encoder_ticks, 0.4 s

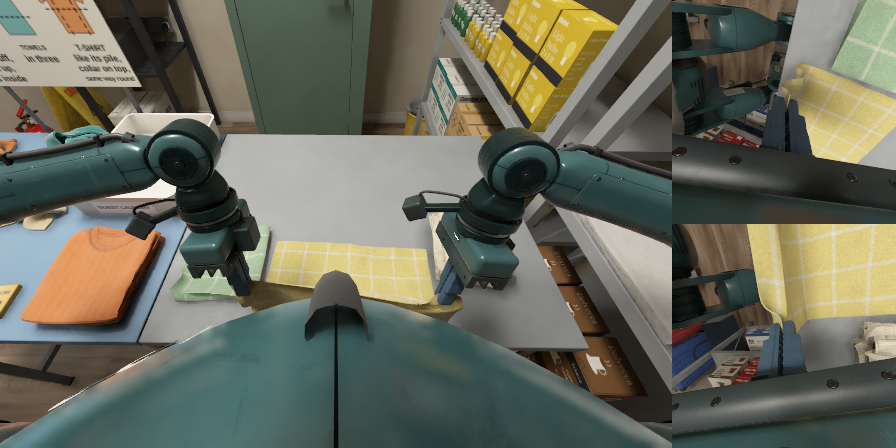R joints 61 54 -68 132 95 -97 -14, 268 -163 959, -30 12 -95, 95 2 -30, 2. L joints 72 49 -79 127 98 -93 -12, 281 140 960, -31 -10 -94, 95 -2 -31, 2. Torso joints 426. Base. Head 0 53. Camera 104 0 1346, 61 0 -79, 0 -100 0
2745,2659,1270,3546,3128,946,1889,2,2866,2603,1144,3497,3161,995,1912,2,426,0,0,2048,2048,2647

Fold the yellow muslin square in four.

2762,2608,1228,3448,3118,912,1849,0,2852,2560,1130,3388,3167,980,1850,0,427,0,0,2048,2048,2647
